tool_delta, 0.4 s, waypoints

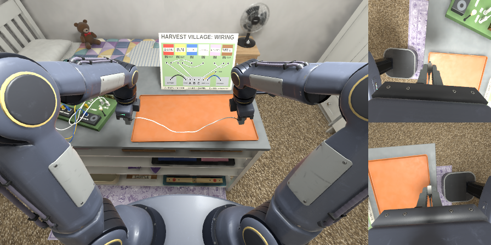R 223 522 390, 20 98 0, 1 0 -100, 11. L -217 521 389, -19 98 0, 0 0 100, 11. Base. Head 0 54. Camera 697, 0 81 59, 100 0 0

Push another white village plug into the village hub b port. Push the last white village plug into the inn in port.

R499502497499498501489 L501498498501498500489 B500500500
